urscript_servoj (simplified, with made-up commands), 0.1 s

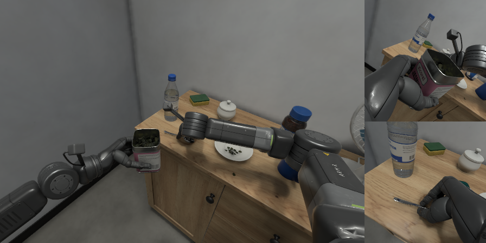R joints 70 56 -71 108 30 -82 116, 579 -304 18, 35 21 -91, 57 -82 3, 0, tips 16 33 125, 17 52 126, 7 44 68, -9 41 60, -21 41 54. L joints 67 26 -74 97 88 -20 48, 477 -132 90, -36 -87 -35, -91 40 -6, 67, tips 18 -7 125, 20 -89 125, 3 -88 125, -13 -88 122, -28 -85 109. Torso joints 204. Camera 140 -44 500, 67 -40 -63, -47 -88 6
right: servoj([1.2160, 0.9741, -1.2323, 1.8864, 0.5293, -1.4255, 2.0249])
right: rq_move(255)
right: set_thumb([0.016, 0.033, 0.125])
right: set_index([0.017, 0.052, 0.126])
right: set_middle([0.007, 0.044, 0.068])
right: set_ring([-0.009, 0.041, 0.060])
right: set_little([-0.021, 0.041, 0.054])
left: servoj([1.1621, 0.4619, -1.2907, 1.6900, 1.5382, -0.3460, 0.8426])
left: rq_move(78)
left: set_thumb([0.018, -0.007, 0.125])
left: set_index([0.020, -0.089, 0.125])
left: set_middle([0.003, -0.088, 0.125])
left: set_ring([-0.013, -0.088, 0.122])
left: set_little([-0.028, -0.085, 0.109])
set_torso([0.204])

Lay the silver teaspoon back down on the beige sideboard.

right: rq_move(251)
right: set_thumb([0.016, 0.031, 0.124])
right: set_index([0.016, 0.057, 0.126])
right: set_ring([-0.010, 0.041, 0.060])
left: rq_move(118)
left: set_thumb([0.019, -0.056, 0.111])
left: set_index([0.020, -0.060, 0.121])
left: set_middle([0.004, -0.071, 0.122])
left: set_ring([-0.012, -0.082, 0.122])
left: set_little([-0.027, -0.083, 0.110])
